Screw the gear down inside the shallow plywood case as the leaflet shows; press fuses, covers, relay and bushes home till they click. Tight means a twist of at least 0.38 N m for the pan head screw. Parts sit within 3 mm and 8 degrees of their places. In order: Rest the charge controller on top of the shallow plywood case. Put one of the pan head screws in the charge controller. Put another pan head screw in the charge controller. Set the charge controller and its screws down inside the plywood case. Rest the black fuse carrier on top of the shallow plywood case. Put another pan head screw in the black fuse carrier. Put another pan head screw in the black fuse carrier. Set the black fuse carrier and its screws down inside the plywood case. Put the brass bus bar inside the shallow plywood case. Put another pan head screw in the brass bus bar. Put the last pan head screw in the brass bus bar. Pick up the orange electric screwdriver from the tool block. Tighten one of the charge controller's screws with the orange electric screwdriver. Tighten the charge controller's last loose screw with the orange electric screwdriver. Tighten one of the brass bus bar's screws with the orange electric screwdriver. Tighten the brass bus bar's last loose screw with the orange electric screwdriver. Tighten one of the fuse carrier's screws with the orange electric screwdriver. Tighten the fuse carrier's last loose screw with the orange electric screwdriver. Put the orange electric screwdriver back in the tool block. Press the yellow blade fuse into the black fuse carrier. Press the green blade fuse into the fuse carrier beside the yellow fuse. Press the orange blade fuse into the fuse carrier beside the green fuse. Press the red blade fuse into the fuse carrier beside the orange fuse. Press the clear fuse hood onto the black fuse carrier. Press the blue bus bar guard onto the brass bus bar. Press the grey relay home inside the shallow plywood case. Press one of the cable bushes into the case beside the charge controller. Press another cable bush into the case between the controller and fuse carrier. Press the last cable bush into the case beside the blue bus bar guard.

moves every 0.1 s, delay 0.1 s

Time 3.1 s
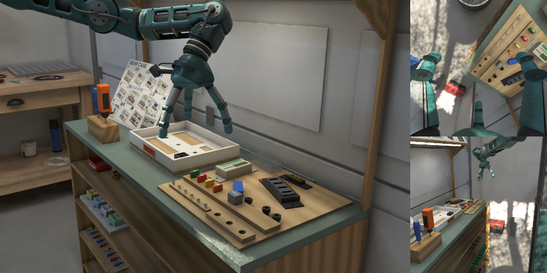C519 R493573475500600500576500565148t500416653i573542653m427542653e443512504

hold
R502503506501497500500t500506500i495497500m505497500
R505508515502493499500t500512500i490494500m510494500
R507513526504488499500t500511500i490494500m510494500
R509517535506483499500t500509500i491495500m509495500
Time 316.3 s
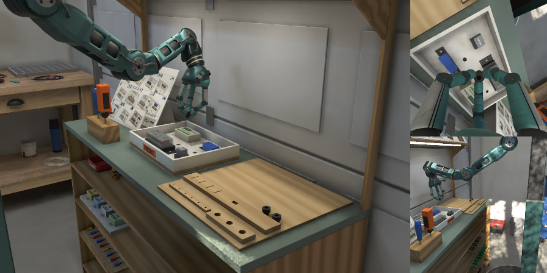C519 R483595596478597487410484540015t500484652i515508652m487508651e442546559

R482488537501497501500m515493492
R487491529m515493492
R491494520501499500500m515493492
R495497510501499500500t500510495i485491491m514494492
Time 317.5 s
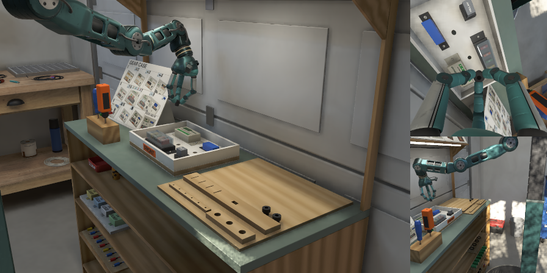C519 R475593612477597488408483536015t500485652i515508652m487508652e440537568

R500526500i484490491m515494492e500522500
R500527500m515494492e500522500
R500523500t501511495i484490490m515494492e500522500
R500520500i484490490m515494492e500522500
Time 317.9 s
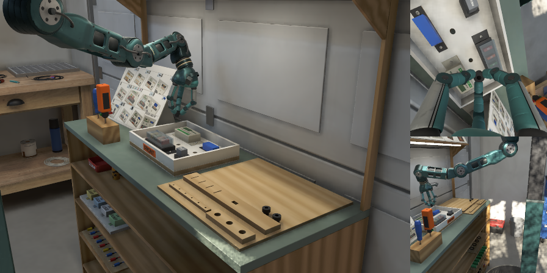C519 R475604612477597488408483536015t500484652i515508652m487508651e440547568

R500520500i484490490m515494492e500521500
R500520500t501511495i484490491m515494492e500520500
R500520500t501511495i484490491m515494492e500520500
R500519500t501511495i484490491m515494493e500520500
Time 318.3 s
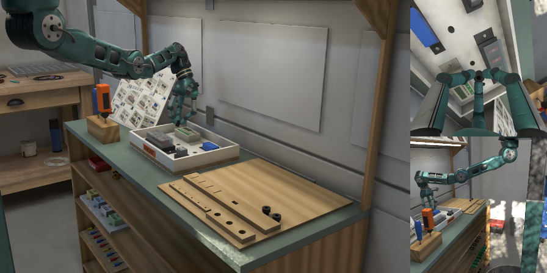C519 R475613612477597488408483536015t500484652i515508652m487508651e440556568

R500520500t501510495i485490491m515495493e500520500
R500520500t501510495i485490491m515495493e500520500
R500520500i485491492m514495493e500520500
R500519500t501509496i486491492m514495493e500520500
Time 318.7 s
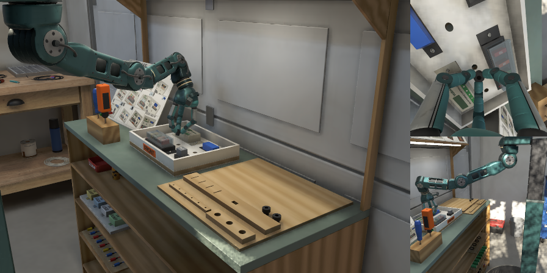C519 R475622612477597488408483536015t500484652i515508652m486508652e440564568

R500516500t501509496i486491492m513496494e500520500
R500509500t501509496i486491492m513496494e501516500
Ri487491493m512496494
Rt501508496i487492493m512496494
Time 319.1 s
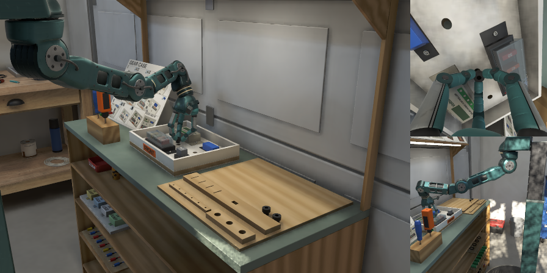C519 R475627612477597488408483536015t500484652i515508652m486508652e440571568

Rt501508496i487492493m512496494
Rt501508496i487492493m512497494
Rt501508496m512497494
R500502500i486491492m512496494
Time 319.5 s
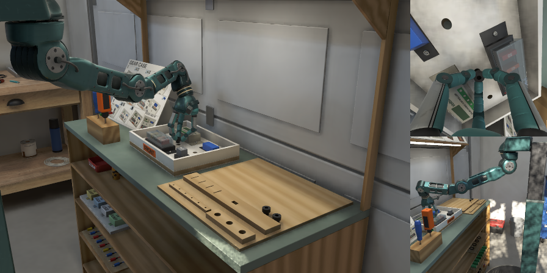C519 R475627612477597488408483536016t500484652i515508652m486508652e440570568

R500504499t501509495i485490491m514496493
R500505499t501510495i484490490m515495493
R500505499t501511495i483489490m516495492
R500504500t501513494i481488488m518493490
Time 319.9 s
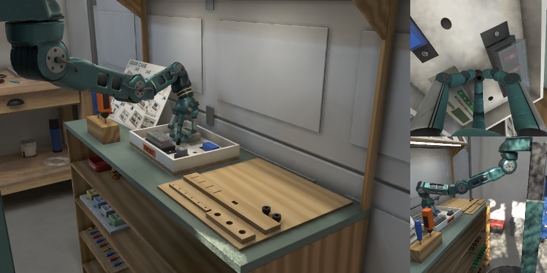C519 R476629612477597488408483536015t500484651i514508652m486508652e440571568

R501503502501500500500t501513494i481488488m519493490
R501502502501500499500t501513494i481488488m519493490
R502501500501500498500t501512494i482489489m518494491
R502501498501500497500t501512494i483489489m517494491
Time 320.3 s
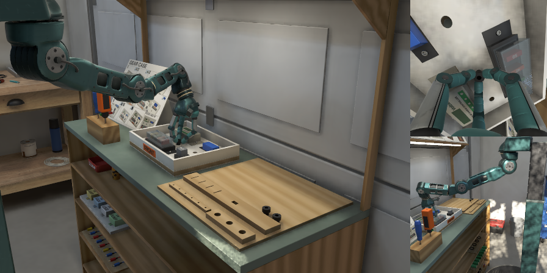C519 R476630612479597489408484536015t500485652i515508652m487508651e440572568

R500501499503500495500t501511495i483489490m516495492
R498501500503500494500t501510495i484490490m515495492
Rt501510495m515495492
R499502500t501510495i484490491m515496493
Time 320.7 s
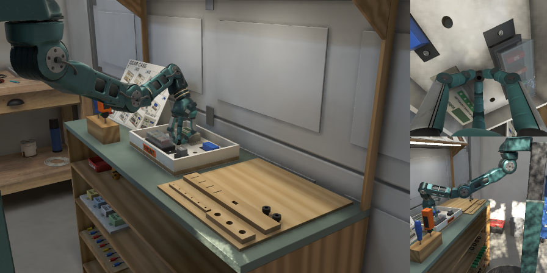C519 R476630612485599492407488535015t500484652i515508652m487508652e437579566

R499502499500500501500t501510495i484490491m515495493
Rt501510495i484490491m515495493
Ri484490491m515496493
Rt501510496i485490491m515496493
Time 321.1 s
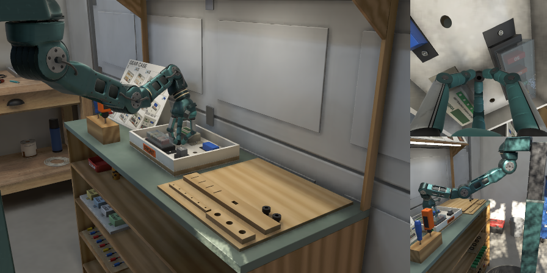C519 R475630612484598492407488535015t500485652i514508652m486508652e437579565

Rt501510496i485490491m514496493
Ri485490491m514496493
Rt501508496i486491492m513497494
Rt501507496i488492493m511497495
R499501499t501506497i489492494m510498496
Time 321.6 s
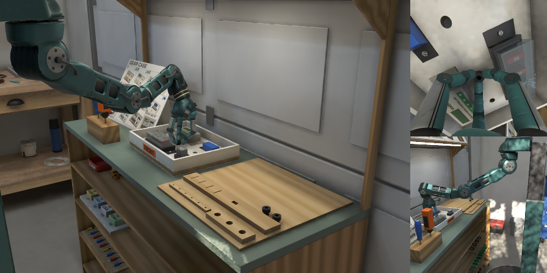C519 R475630612484598492407488535015t500484652i515508652m486508652e437579565

Rt501507497i488492494m510498496
Rt501509496i486491492m513496494
Rt501510496i486491492m514496493
Rt501509496i486491492m514496494
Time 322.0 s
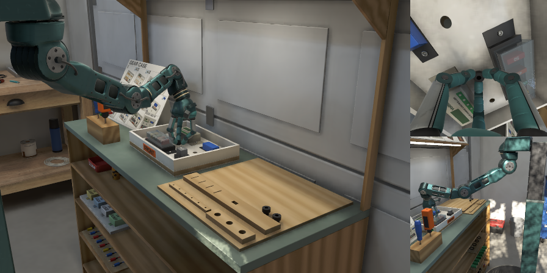C519 R475630612484598492407488535016t500484652i514508652m486508652e437579565

Rt501508497i488492494m511497495
Rt500503499i495497498m505499498
R500501499t500499500i501500500m499500500
hold
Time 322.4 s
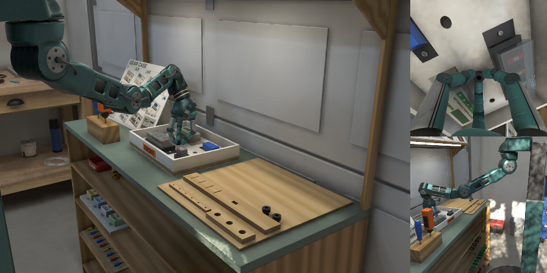C519 R475630612484598492407488535016t500484652i515509652m486508652e437579565

Rt500498500i502501500m499501500
Rt500497500m498501500
Rt500495500i504502499m497502499
Rt500495500i505503499
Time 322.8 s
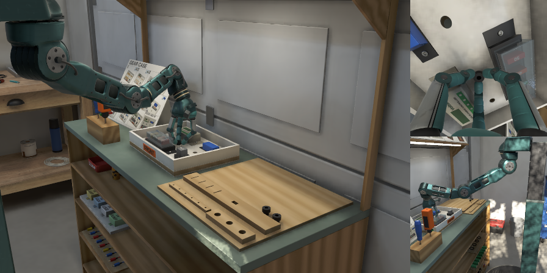C519 R475630612484598492407488535020t500482651i515509652m483510652e437579565

Rt500495501i506503500m498501500
Rt500496501i507504502
R499501499i508505502
Ri508505503
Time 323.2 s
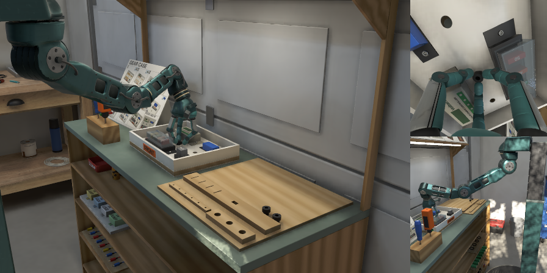C519 R476630612484598492407488535023t500479651i515509650m481511652e437579565

Rt500496502i509505503
Ri509505503
Ri510506503
R499498498
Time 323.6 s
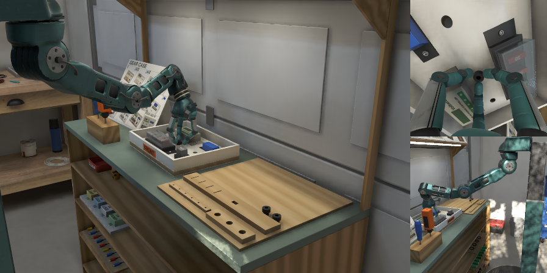C519 R476630612484598492407488536025t500479651i517510651m481511652e437579565

R498495498
R498492498i510505503
R498490498t500502500
R498493499t500503499
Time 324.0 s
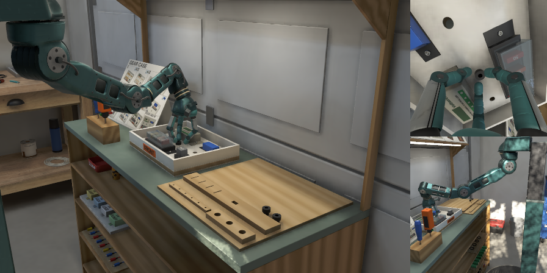C519 R476628612484598492407488535029t500476653i519511652m481511652e437579565

hold
R498499499499500500500
hold
hold
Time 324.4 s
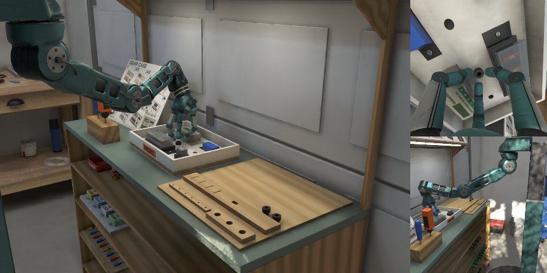C519 R476627612484598491407488535028t500479652i520512653m481511652e437578566

R496499499501500497500i504502501m501500500
R494498498502500494500t500504500i497498500m504498500
Ri496498500
R495501500501500498500i497498500m504498500
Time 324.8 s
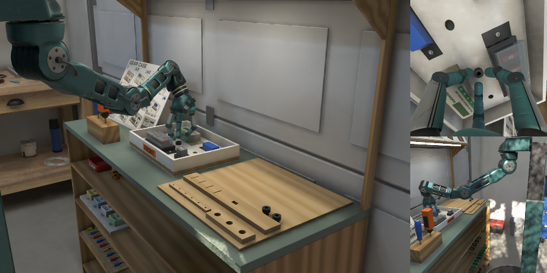C519 R475626611489599493407492535022t500481652i517510652m483510652e435582565

Rt500504500i498499501m504498500
Ri498499501m504498500
R499503501500500500500t500504500i498499501m504498500
R500504500t500504500i497498500m504498500
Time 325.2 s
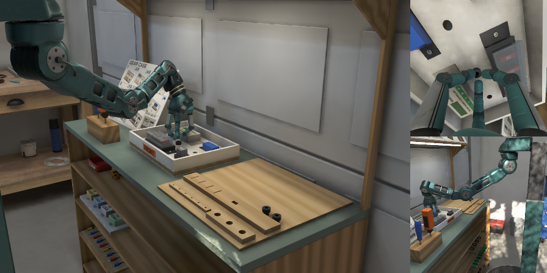C519 R474626612490599493407492535013t500485652i513507652m487507652e434583564

R500506500t500504500i496498500m504498500
R500507500t500504500i496498500m504498500
R500508500t500504500i496498500m504498500
R500512499t500503501i496498500m504498500
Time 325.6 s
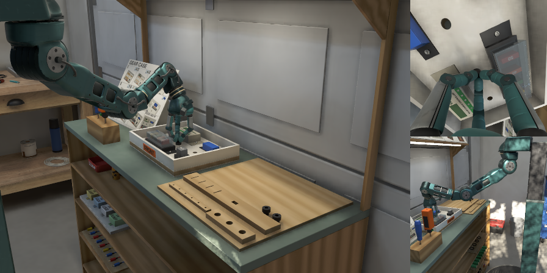C519 R474628612490599494407493535002t500491652i509505652m492505652e434583564

R499514499t500503501i496498500m503498501
R499517499t500503501i499500500
Rt500501499i495497497m503499498
Rt500507497i489493494m509495495
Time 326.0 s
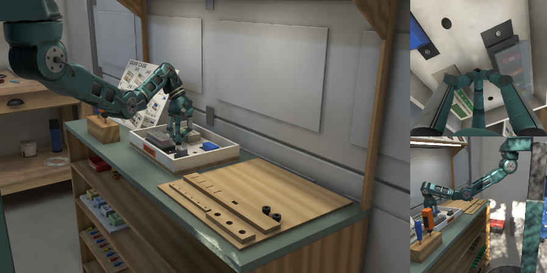C519 R474628612491600495407493535000t500493653i508505654m493504653e434583564

Rt500509495i486492492m512493493
Rt500508497i487493493m510494495
R499516500t500508496i486492492m511494494
R499508500t500509496i485491491m512493493
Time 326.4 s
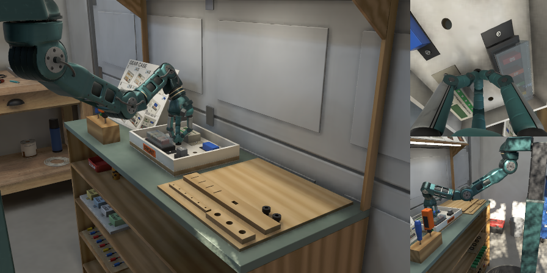C519 R475628612491599495407493535000t500493652i508505654m494503652e434583564

R499500500
R501490499t500503498i491495494m506497496
R505481496500502500500t500492500i503502497m495503499
R517478487500505500500t500485500i512507499m487507500
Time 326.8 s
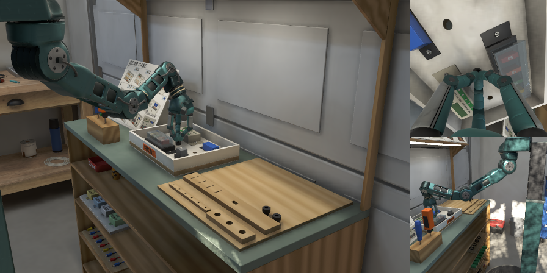C519 R475625611490599494407493536000t500491652i507504652m493504652e435582564

R529482479500508500500t500486501i512507500m487507501
R538488473501511499500
R541494469501512499500
R540496466500512499500
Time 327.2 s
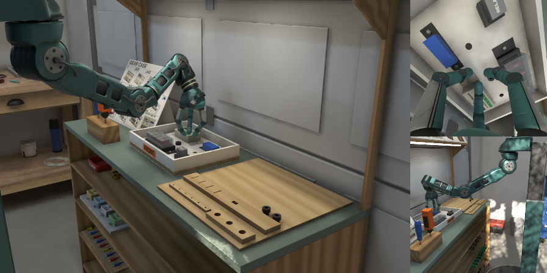C519 R490619600490599496413493549027t500478653i519511652m481511653e444581560

R538496464500512499500
R536498462500512498500
R535499461500513498500
R534501460500513499500
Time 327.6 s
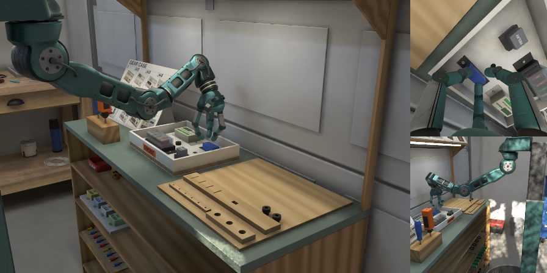C519 R506618584492600498424495565028t500477653i519511652m481511653e453580552

R533501459500512499500
R530501457500512498500
R528501456500512498500
R526502455499512499500
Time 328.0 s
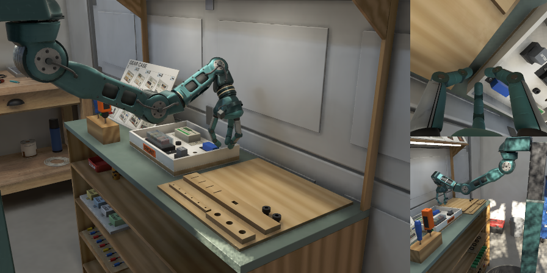C519 R520618566493600500437495577028t500477653i519511652m481511653e461580543

R525502453499512499500
R523503453500512498500
R521503452500512498500
R519503451499512499500
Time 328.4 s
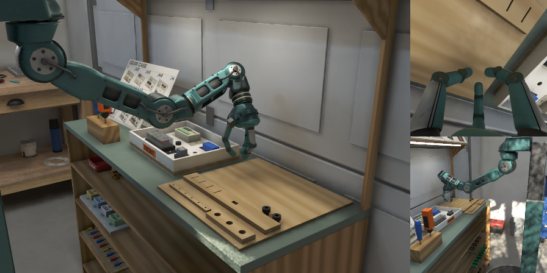C519 R530619545495600501452497588028t500477653i519511652m481511653e468581532

R517504450499512499500
R514504450499512498500
R512504449499512498500
R510505449500512499500
